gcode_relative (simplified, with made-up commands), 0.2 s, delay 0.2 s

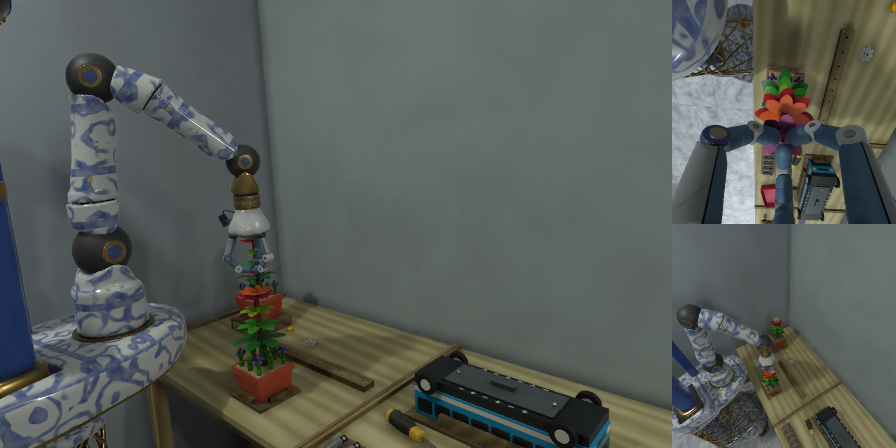R 290 -196 303, 0 0 -100, 80 -60 0, 9, tips 0 -13 132, 12 6 132, -10 6 131. Base. Camera -500 -929 599, 83 53 -18, 53 -85 -6

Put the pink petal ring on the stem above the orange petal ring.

G91 G1 X0.3 Y0.2 Z-5.8 A0.0 B0.0 C0.0 S0.0
